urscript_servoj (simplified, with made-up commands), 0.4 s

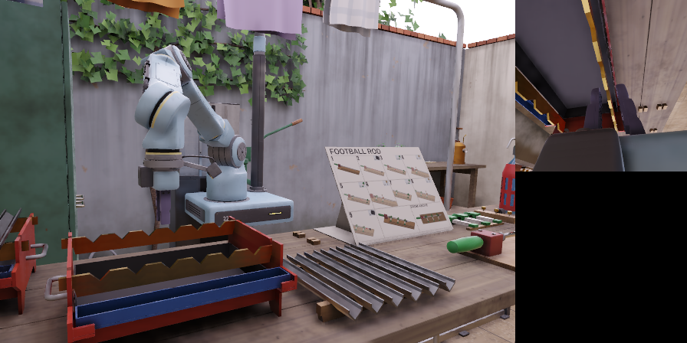R joints 53 52 37 77 -53 72 58, 574 -337 143, 1 0 -100, -100 -1 -1, 20. Torso joints 525. Camera 1198 -473 295, -88 46 -10, 46 89 2
servoj([0.9258, 0.9131, 0.6450, 1.3408, -0.9187, 1.2560, 1.0118])
rq_move(182)
set_torso([0.525])

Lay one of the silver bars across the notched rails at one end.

servoj([0.8777, 0.8505, 0.6895, 1.3805, -0.9300, 1.2776, 1.0181])
rq_move(138)
set_torso([0.526])
